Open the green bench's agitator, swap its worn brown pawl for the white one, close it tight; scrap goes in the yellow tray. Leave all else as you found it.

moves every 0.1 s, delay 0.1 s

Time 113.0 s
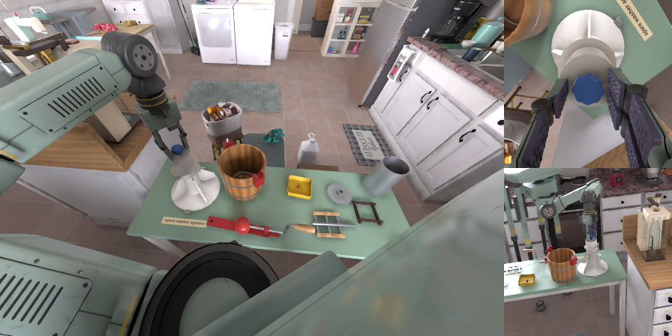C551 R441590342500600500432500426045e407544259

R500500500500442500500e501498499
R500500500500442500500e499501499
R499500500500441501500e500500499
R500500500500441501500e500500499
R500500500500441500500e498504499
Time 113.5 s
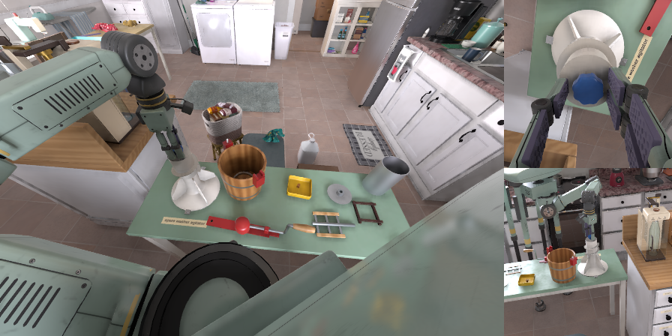C551 R441590342500600500529500404045e408541258

R500499500501441500500e500499499
R500500500500441500500e499501500
R500500500500441500500e501498499
R500500500500441500500e500501500
R500500500500441500500e500499499
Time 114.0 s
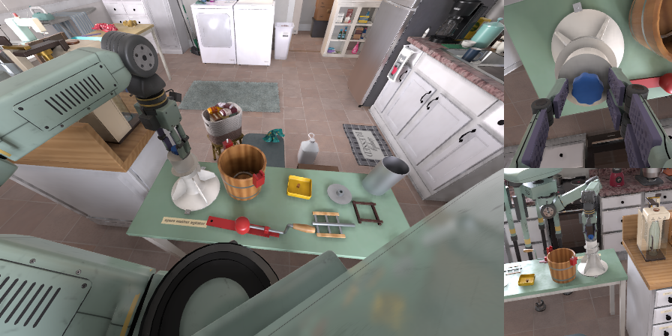C551 R441590342500600500597500477045e408541258

R500500500500442500500e498504501
R500500500500442500500e500499499
R500500500500441500500e499502499
R500500500500441500500e502496500
R500500500500441500500e500501500
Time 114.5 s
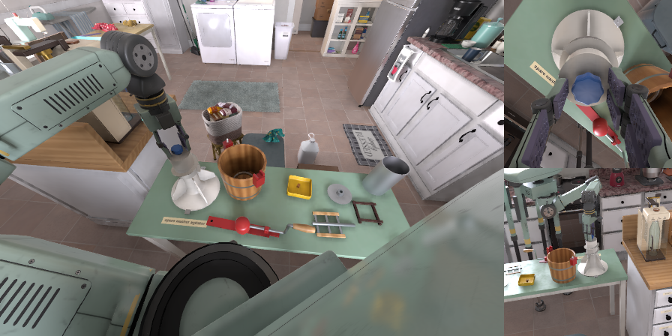C551 R441590342500600500569500573045e408541258

R500500500500441500500e499502500
R500500500500442500500e499503501
R500500500500441500500
R500500500500442500500e502495499
R500500499500442500500e502495499
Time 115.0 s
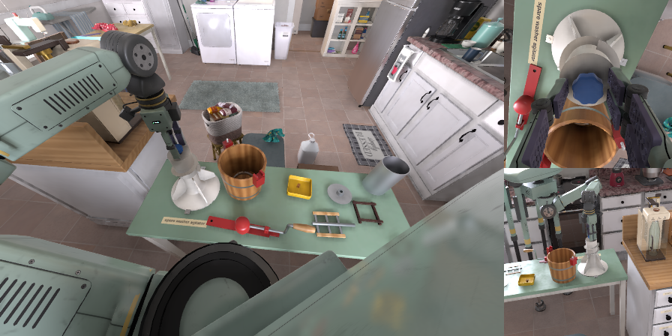C551 R441590342500600500470500595045e409540258

R500501500500453500500
R500500500500476500500
hold
hold
R500500500500500500460
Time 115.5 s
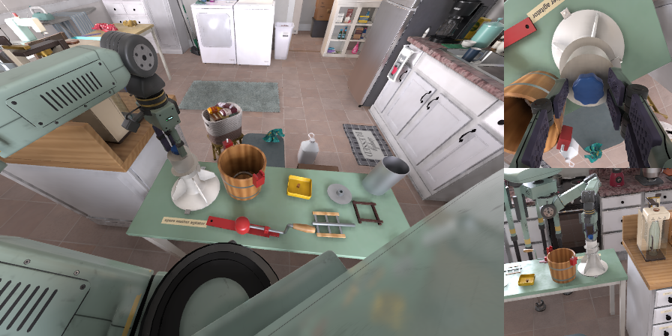C551 R441590342500600500420500560045e410537257

R500500500500500500460
R500500500500500500460
R500500500500500500461
hold
hold
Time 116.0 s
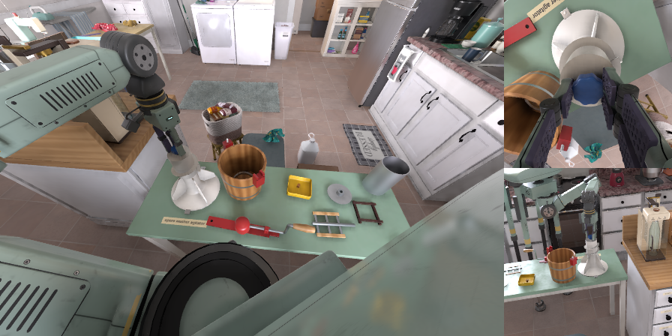C551 R441590342500600500420500560032e410537257

hold
hold
R500500500500504500500
R500500500500524500500
R500500500500545500500e492520506
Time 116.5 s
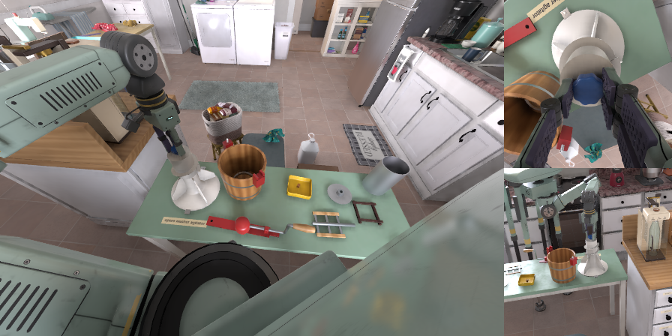C551 R441590342500600500421500561031e410537257

R500500500500555500500
R500500500500557500500
R500500500500560500500
R500500500500559500500e496513505
R500500500500558500500e498506502
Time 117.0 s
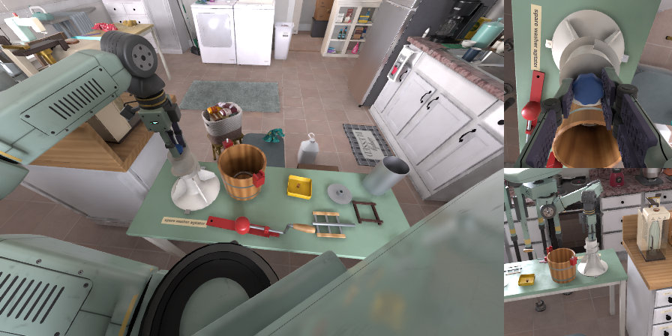C551 R441590342500600500502500600031e406548260

R500500500500557500500e499505502
R500500500500558500500e500501500
R500500500500558500500e500500500
R500500500500559500500e501496499
R500500500500559500500
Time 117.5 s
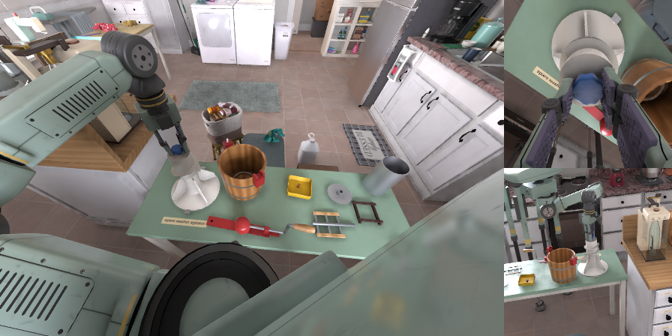C551 R441591342500600500587500549031e405550261

R500500499500559500500e501498500
R500500499500558500500
R500500499500559500500e501495498
R500500500500560500500
R500500500500559500500e501495497
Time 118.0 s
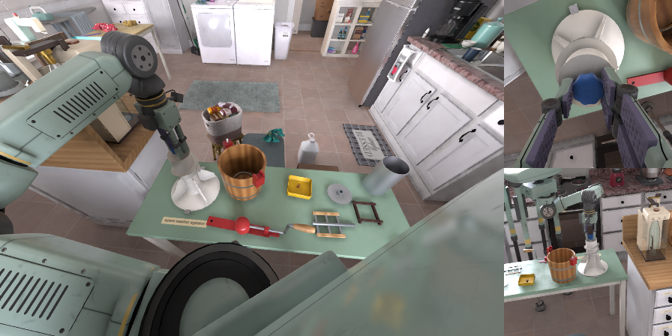C551 R441591342500600500586500449031e405550261

R500500500500558500500
R500500500500559500500e501497499
R500500500500559500500e500500500
R500500500500558500500e501497499
R500500500500558500500e500500500
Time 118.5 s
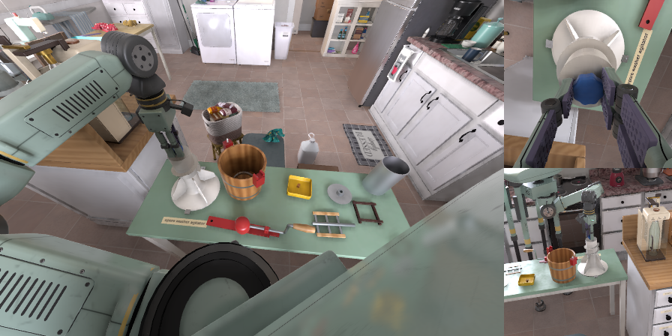C551 R441591342500600500498500400031e405549261

R500500500500558500500e499503501
R500500500500558500500e500500500
R500500500500558500500e500500500
R500500500500560500500e501497499
R500500500500559500500
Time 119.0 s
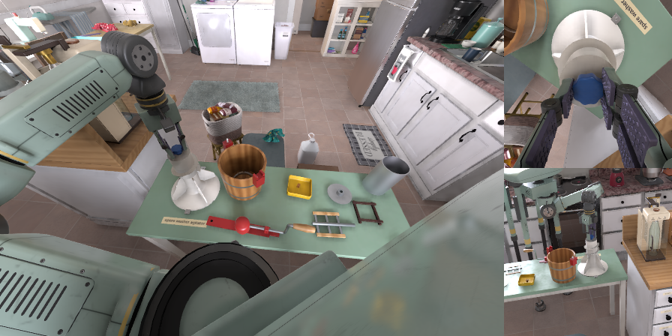C551 R441591342500600500413500451031e405550261

R500500500500556500500
R500500500500535500500
hold
hold
hold
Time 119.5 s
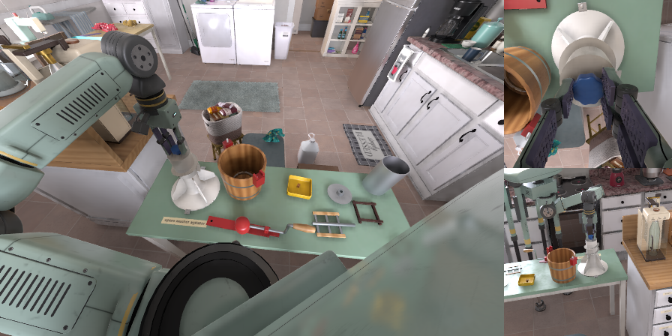C551 R441591342500600500403500523031e405554263

R500500500500500500514
hold
hold
hold
hold
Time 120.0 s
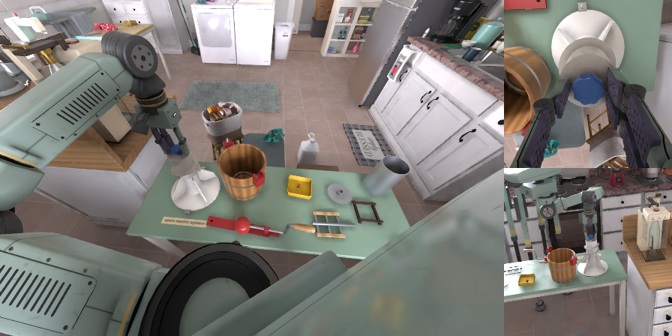C551 R441591342500600500403500523045e405554263

hold
R500500500500487500500e501493497
R500500500500465500500
R500500500500449500500
R500500500500443500500
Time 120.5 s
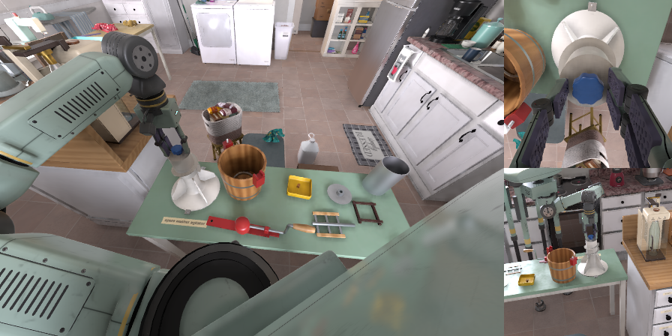C551 R441591342500600500400500491045e405551262

R500500500500441500500e507477492
R500500500500442500500
R500500500500443500500e504488496
R500499500501442500500e502496498
R499500500501441500500e499504500
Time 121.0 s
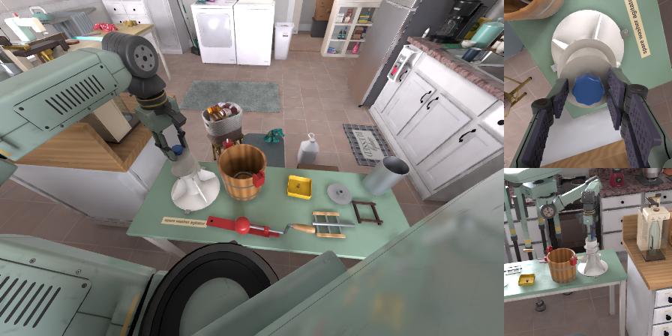C551 R441591342500600500457500410045e408541259

R500500500500442500500e500500500
R500500500500442500500e499501501
R500500500500440500500e501496499
R500500500500442500500e500501500
R500500500500441500500e502496499
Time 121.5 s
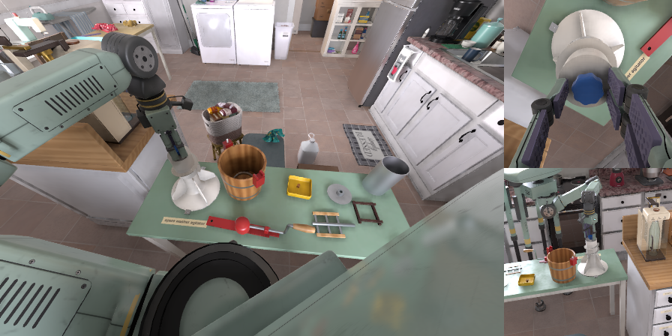C551 R441591342500600500557500418045e408541258

R500500500500442500500e500501500
R500500500500441500500e499502500
R500500500500440500500e498504501
R500500500500441500500e500500500
R500500500500441500500e500499500
